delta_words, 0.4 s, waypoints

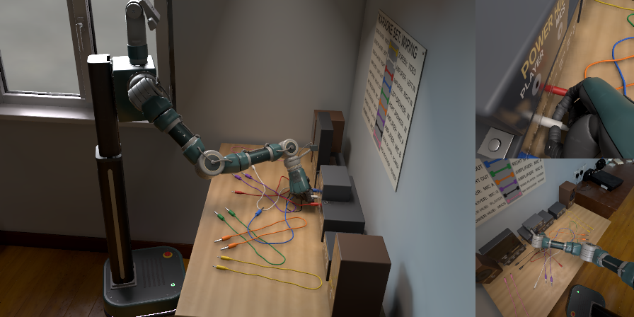R 319 956 1507, 54 83 16, -9 24 -97, 0, tips 16 35 106, 18 56 108, 7 45 63, -11 44 55, -22 41 51. Base. Camera 1767, 1 46 89, 100 -2 0

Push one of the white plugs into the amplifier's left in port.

R right 2 up 1 ccw 1 tipright 1 close 1t504515492i503485490m500500500r500500500l500500500 B500500500
